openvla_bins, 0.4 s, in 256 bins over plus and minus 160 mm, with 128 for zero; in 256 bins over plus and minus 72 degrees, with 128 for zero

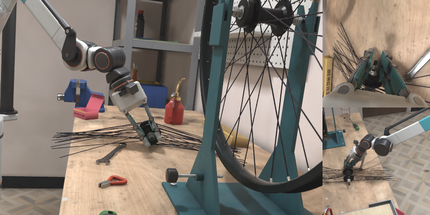R -29 84 978, 47 88 0, -88 47 -4, 23. Camera 275, 10 -98 -15

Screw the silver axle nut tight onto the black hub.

125 131 128 134 137 80 0
